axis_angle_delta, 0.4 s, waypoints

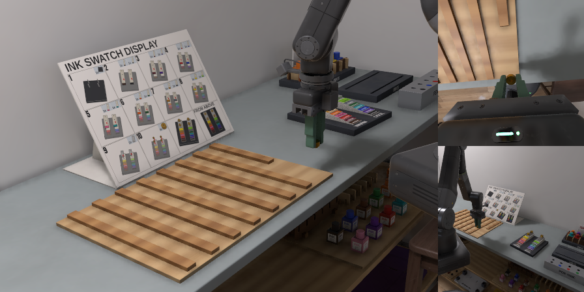R 343 173 88, 0 1 -100, 37 -93 -1, 21. Base. Camera -627 911 566, 82 -43 -37, -48 -88 -4

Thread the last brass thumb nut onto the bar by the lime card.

position: 6.5 -6.9 1.0; rotation: -0.72 0.06 -0.69 0.9; gripper: 0.0
base: 0.0 -0.1 0.0
